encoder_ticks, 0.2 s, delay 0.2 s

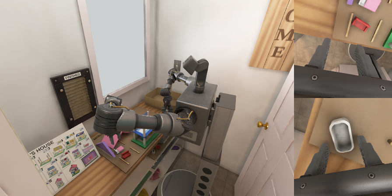R joints 93 38 -125 133 -63 -20 55, 353 -268 52, 0 0 -100, 83 56 0, 54. L joints 127 51 -128 120 -72 16 -32, 448 369 242, 0 -1 -100, -11 -99 1, 46. Torso joints 761. Base. Camera -79 851 924, 45 -76 -48, -86 -50 -1
3102,2484,626,3559,1330,1818,2675,54,3489,2627,596,3411,1229,2226,1682,46,761,0,0,2048

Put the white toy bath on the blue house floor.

3080,2477,610,3532,1355,1798,2656,54,3493,2627,597,3411,1227,2230,1683,46,759,0,0,2048
